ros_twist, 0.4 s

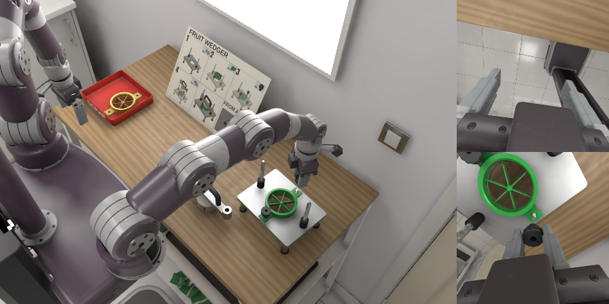R 607 -233 1061, 0 -1 -100, 55 84 -1, 30. L 239 398 1155, 0 1 -100, 0 -100 -1, 94. Base. Camera -87 -612 2129, 44 44 -78, 71 -70 0

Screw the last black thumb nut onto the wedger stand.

right_twist: {linear: {x: 0.000, y: 0.006, z: -0.066}, angular: {x: 0.00, y: 0.00, z: 0.00}}
right_gripper: {position: 0.000}
left_twist: {linear: {x: 0.000, y: 0.000, z: 0.000}, angular: {x: 0.00, y: 0.00, z: 0.00}}
left_gripper: {position: 0.094}
cmd_vel: {linear: {x: 0.000, y: 0.000}, angular: {z: 0.000}}
